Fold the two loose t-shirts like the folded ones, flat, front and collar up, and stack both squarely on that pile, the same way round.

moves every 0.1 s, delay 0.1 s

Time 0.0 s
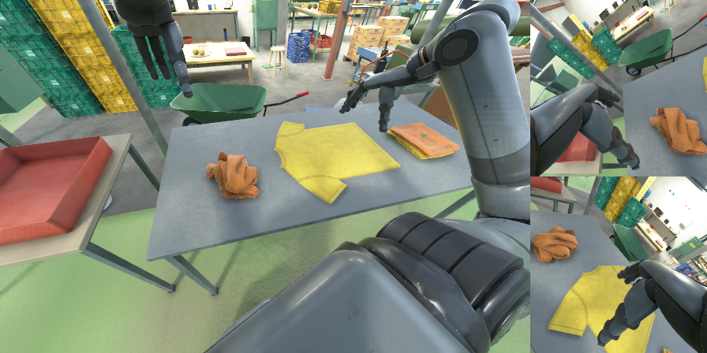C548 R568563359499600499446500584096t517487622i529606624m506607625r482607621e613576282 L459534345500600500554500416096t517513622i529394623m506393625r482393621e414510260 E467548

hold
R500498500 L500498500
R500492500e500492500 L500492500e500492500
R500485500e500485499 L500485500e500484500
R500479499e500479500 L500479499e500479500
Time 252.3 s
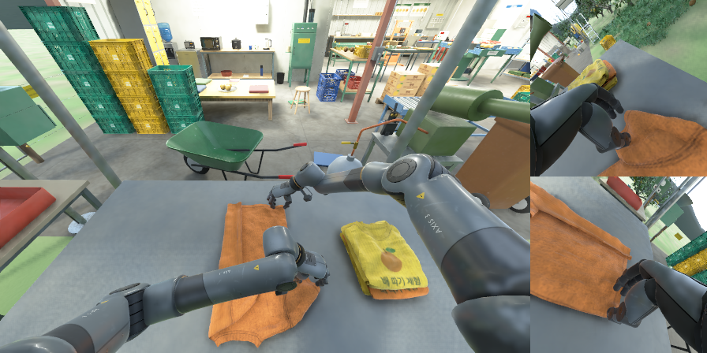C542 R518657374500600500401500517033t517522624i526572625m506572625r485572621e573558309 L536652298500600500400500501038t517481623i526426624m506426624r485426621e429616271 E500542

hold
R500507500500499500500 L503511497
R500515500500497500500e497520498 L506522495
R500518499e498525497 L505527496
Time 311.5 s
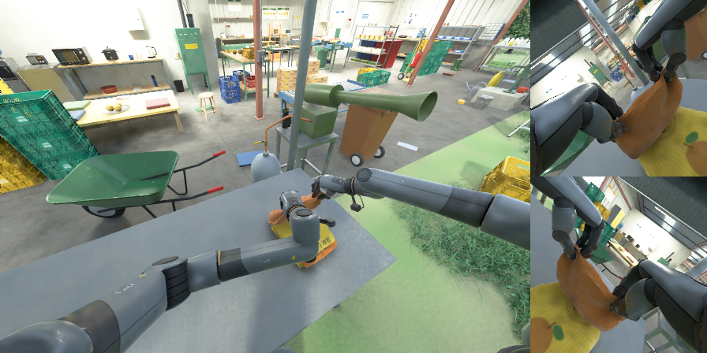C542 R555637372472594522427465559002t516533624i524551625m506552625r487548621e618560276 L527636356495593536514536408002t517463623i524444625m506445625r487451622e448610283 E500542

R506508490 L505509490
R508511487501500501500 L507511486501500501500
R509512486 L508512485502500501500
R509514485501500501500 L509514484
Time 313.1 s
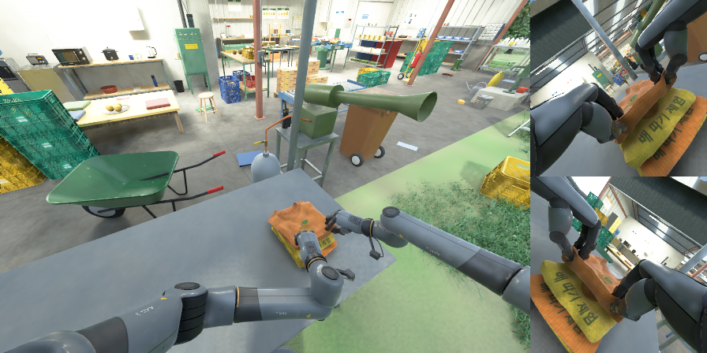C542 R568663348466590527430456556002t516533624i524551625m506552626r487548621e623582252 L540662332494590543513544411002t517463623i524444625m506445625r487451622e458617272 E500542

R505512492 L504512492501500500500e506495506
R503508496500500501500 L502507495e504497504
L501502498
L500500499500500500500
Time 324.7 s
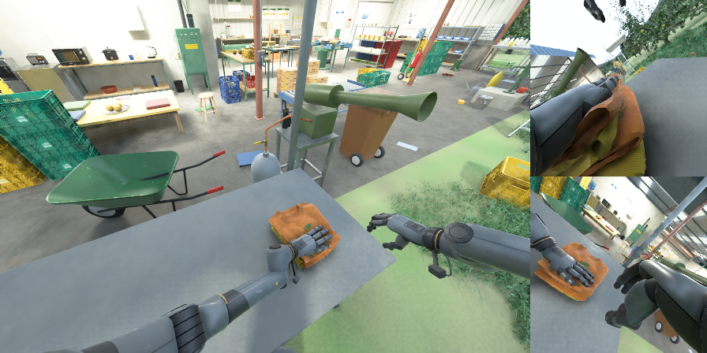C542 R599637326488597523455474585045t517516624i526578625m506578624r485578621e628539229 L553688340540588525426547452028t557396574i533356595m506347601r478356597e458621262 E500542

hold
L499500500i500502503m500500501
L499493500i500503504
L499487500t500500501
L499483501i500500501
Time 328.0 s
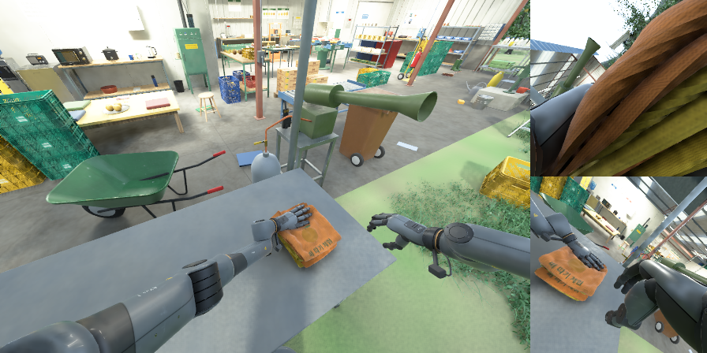C542 R599637326488597523455474585045t517516624i526578625m506578624r485578621e628539229 L538687368539588526428547450027t558397574i533360600m506347602r478356597e466608281 E500542

Li500498494
Li500497492
Li500498497
Li500498500
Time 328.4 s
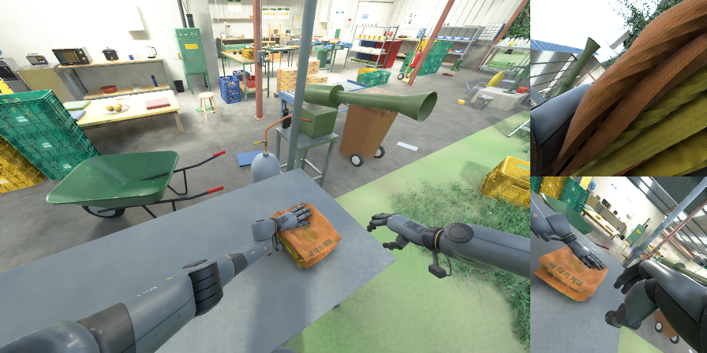C542 R599637326488597523455474585045t517516624i526578625m506578624r485578621e628539229 L538687368539588526427547450029t558397574i534356592m506347602r478356597e466608281 E500542

Li500502505
Li500501503
Li500502503
Lt500499499
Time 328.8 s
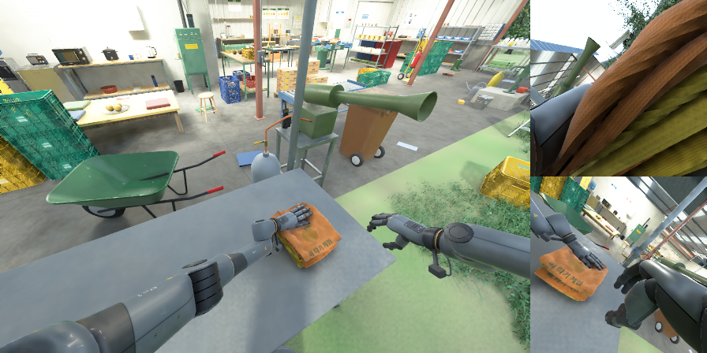C542 R599637326488597523455474585045t517516624i526578625m506578624r485578621e628539229 L538687368539588526427547450029t558397574i533356595m506347602r478356597e466608281 E500542

hold
hold
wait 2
Lt498500501
L499500500
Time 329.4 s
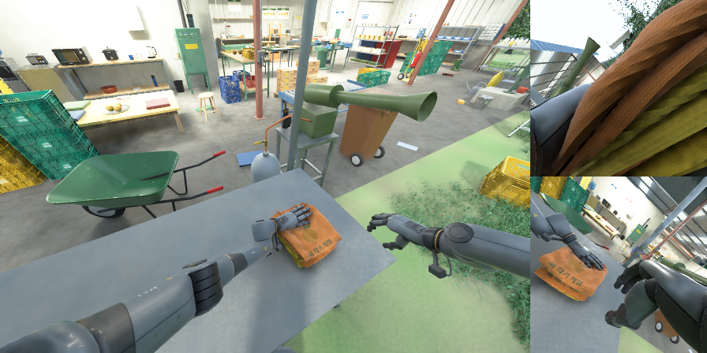C542 R599637326488597523455474585045t517516624i526578625m506578624r485578621e628539229 L538687368539588526427547450028t560397573i533357596m506347602r478356597e466608281 E500542

L499492500
L499483500t498499500
L499477500
L499474499
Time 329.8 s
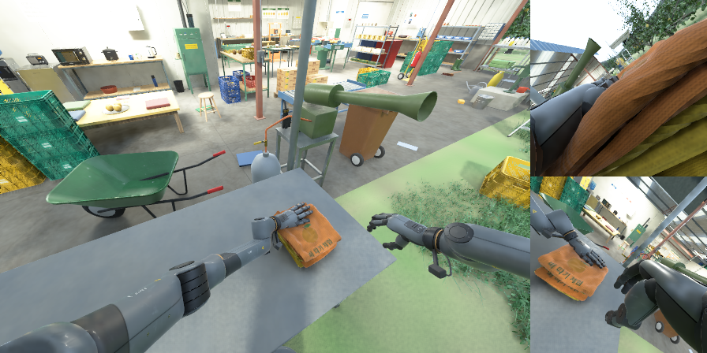C542 R598637326488597523455474585045t517516624i526578625m506578624r485578621e628539229 L538683368538588527427547450028t558397574i533357596m506347602r478356597e458610281 E500542

L494473496t501500500
L489472493
L483474489
L479476486
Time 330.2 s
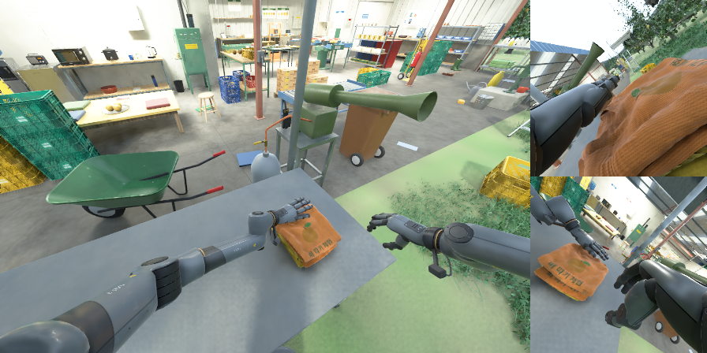C542 R598637326488597523455474585045t517516624i526578625m506578624r485578621e628539229 L535671366538588527427547450028t559397574i533357596m506347602r478356597e442610283 E500542

L477480485500499500500
L476483484
L474485482
L472486480500499499500
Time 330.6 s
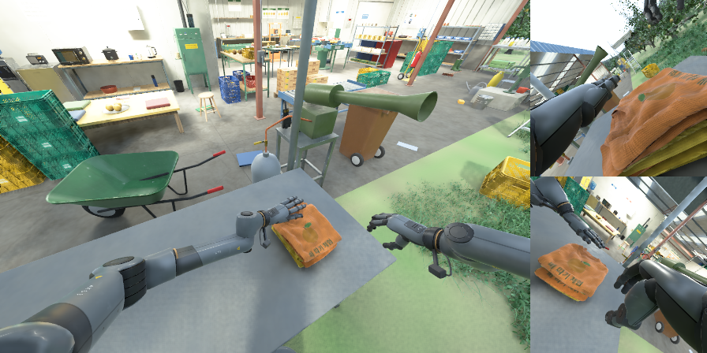C542 R599637326488597523455474585045t517516624i526578625m506578624r485578621e628539229 L524662359538588528428547449029t560397574i533357596m506347602r478356597e424606282 E500542

L469488478
L468490478500499500500
L468492479
L469494480499499500500
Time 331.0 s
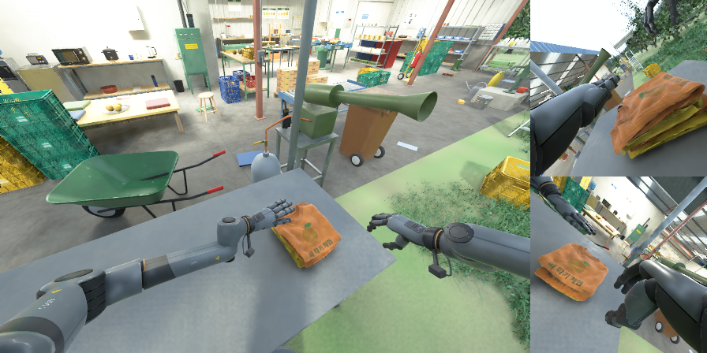C542 R599637326488597523455474585045t517516624i526578625m506578624r485578621e628539229 L511657349538588529429547448029t560397574i533357596m506347602r478356597e408603274 E500542

L470495481
L470497481
L471497481500500500500
L472497481
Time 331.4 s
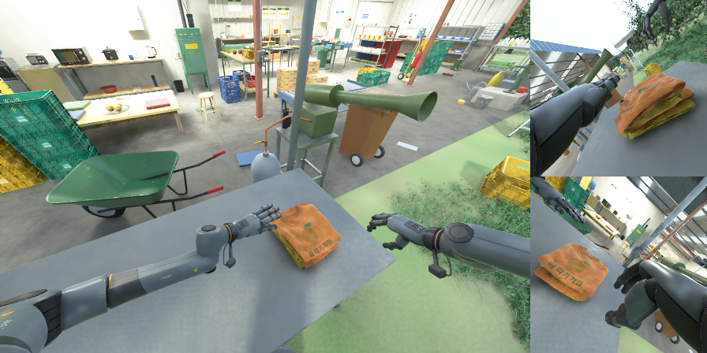C542 R598637326488597523455474585045t517516624i526578625m506578624r485578621e628539229 L497655341538588528430547447029t560397574i533357596m506347602r478356597e396600263 E500542

L472498483500499500500
L473498484
L476499485
L478499486
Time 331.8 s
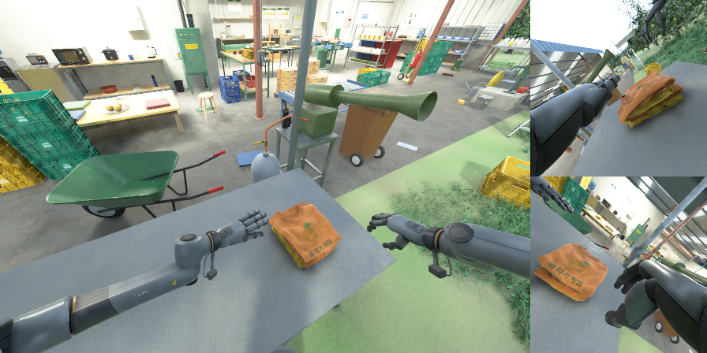C542 R599637326488597523455474585045t517516624i526578625m506578624r485578621e628539229 L485654333538588529430547446029t560397574i533357596m506347602r478356597e389596252 E500542

L479500487
L481500488
L488500493
hold
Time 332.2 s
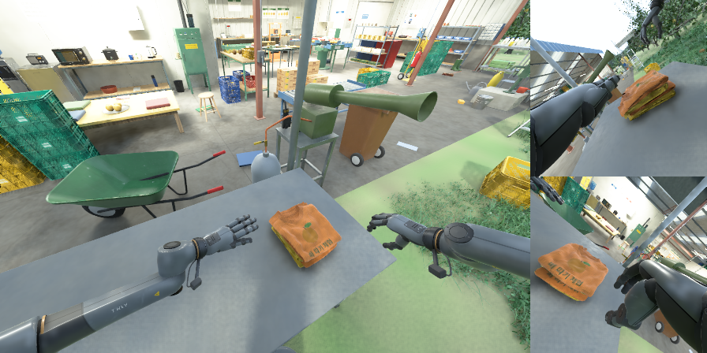C542 R599637326488597523455474585045t517516624i526578625m506578624r485578621e628539229 L476654328537588529430547446029t560397574i533357596m506347602r478356597e385593243 E500542

L500500500
hold
hold
Lt507506504i499504505m500502502
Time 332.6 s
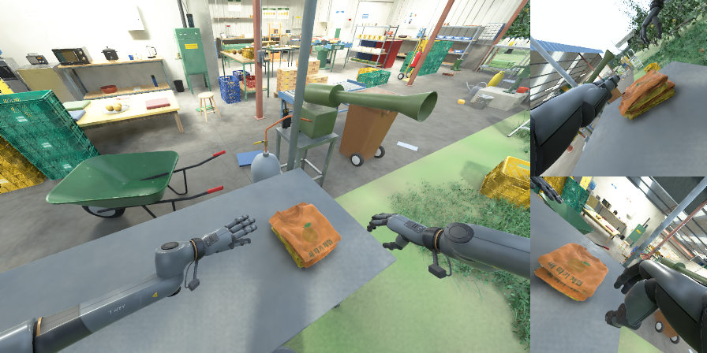C542 R598637326488597523455474585045t517516624i526578625m506578624r485578621e628539229 L476654328537588529430547446029t560397574i533357596m506347602r478356597e384592241 E500542

Lt520529518i498513513m500511510r500504505
Lt515559536i497527522m500527518r502515514
Lt485584545i497529520m500532518r503525519
Lt443586534m500531513r503530518
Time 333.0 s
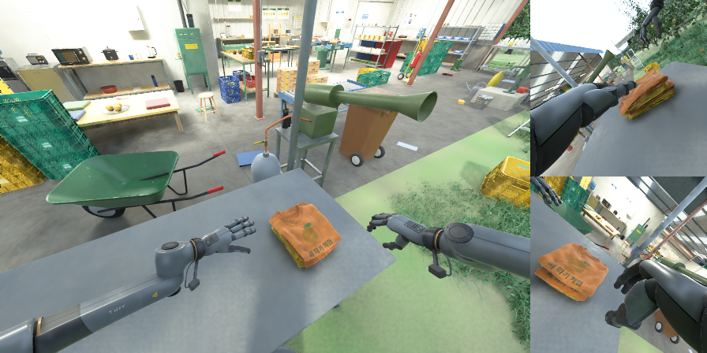C542 R599637326488597523455474585045t517516624i526578625m506578624r485578621e628539229 L476654328537588529430547446047t579434598i531375613m506365616r479365606e384592242 E500542

Lt443562516i499514507m500520506r502522511
Lt464535501m500512503r501513505
Lt487516496
Lt493507498m500503500
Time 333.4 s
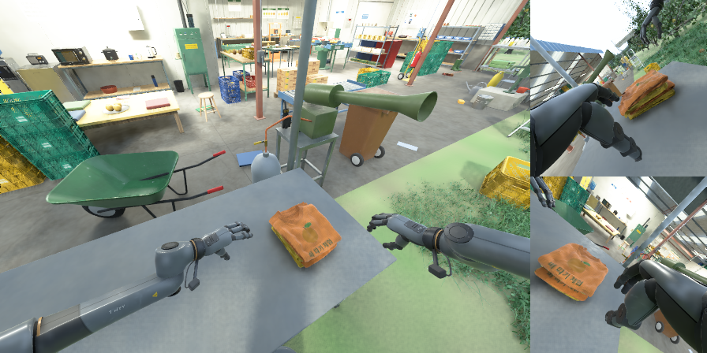C542 R599637326488597523455474585045t517516624i526578625m506578624r485578621e628539229 L476654328537588529430547446096t523508624i529393623m506391625r482392621e384592242 E500542

Rt500497500i500503500m500503500r500503500 Lr500501500
Rt500491500i501509500m500509500r499509500
Rt500486500i501514500m500514500r499514500 Lt499500500
Rt500483500i502517500m500517500r499516500
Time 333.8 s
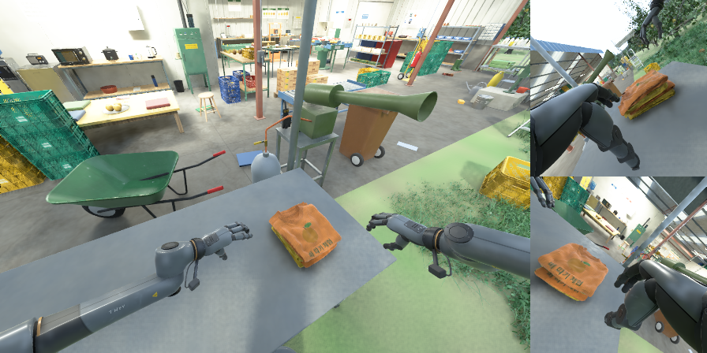C542 R599637326488597523455474585055t517511624i527583625m506583624r484583621e628539229 L476654328537588529430547446096t517513622i529394623m506393625r482393621e384592242 E500542

Rt500482499i502517499m500518500r498517500
Rt500484498i501514498m500516500r499515500
Ri501509498r499510500
hold
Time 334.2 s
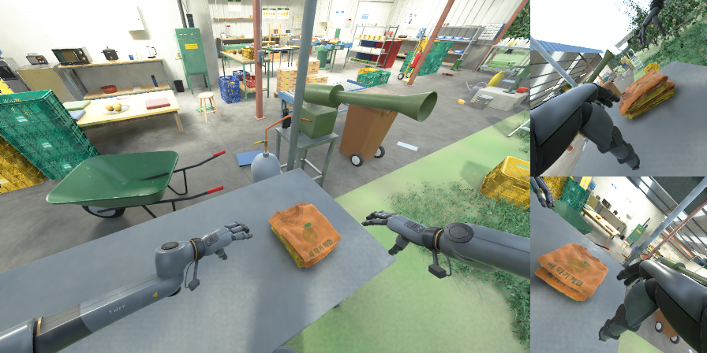C542 R599637326488597523455474585096t517490623i529603624m506604625r482604621e628539229 L476654328537588529430547446096t517513622i529394623m506393625r482393621e384592242 E500542

Rr500502500
hold
hold
hold
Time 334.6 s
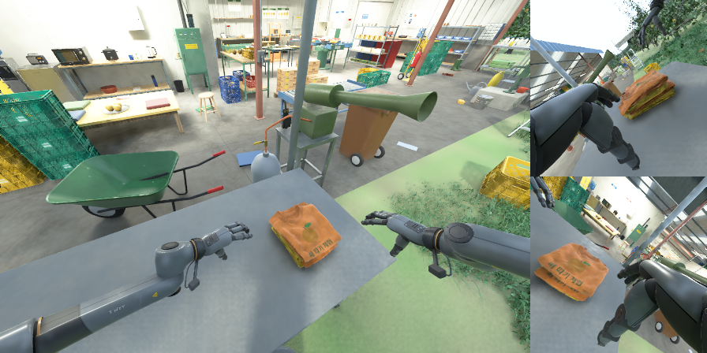C542 R599637326488597523455474585096t517487622i529606623m506607625r482607621e628539229 L476654328537588529430547446096t517513622i529394623m506393625r482393621e384592242 E500542

hold
hold
hold
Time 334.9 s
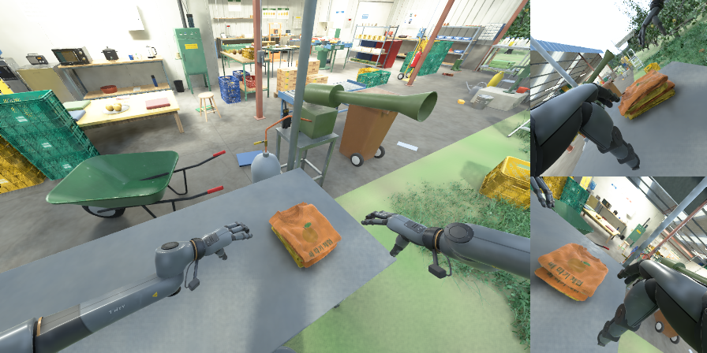C542 R599637326488597523455474585096t517487622i529606623m506607625r482607621e628539229 L476654328537588529430547446096t517513622i529394623m506393625r482393621e384592242 E500542

hold
hold
hold
hold
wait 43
done
